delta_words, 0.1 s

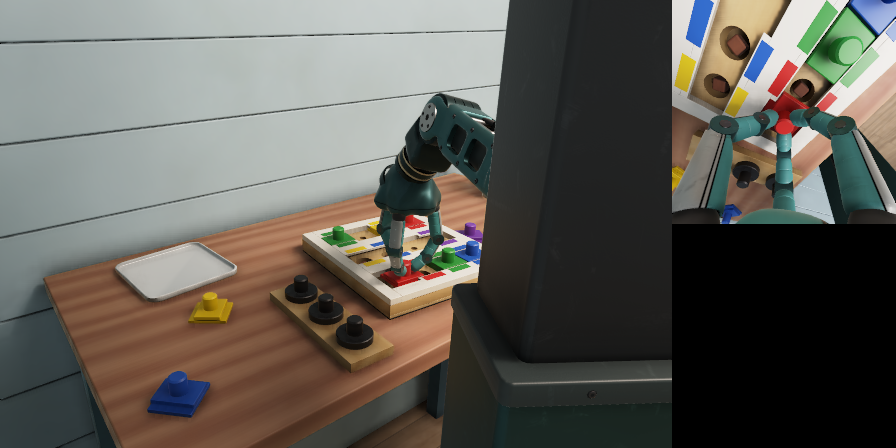R 106 356 720, -1 100 0, 58 0 -82, 16, tips 0 -16 151, 14 8 151, -14 8 151. Base. Camera 411, 0 37 93, 100 0 0

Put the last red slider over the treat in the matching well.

R right 23 away 13 tipaway 0 close 15t500513494i484491491m516492492 B500500500
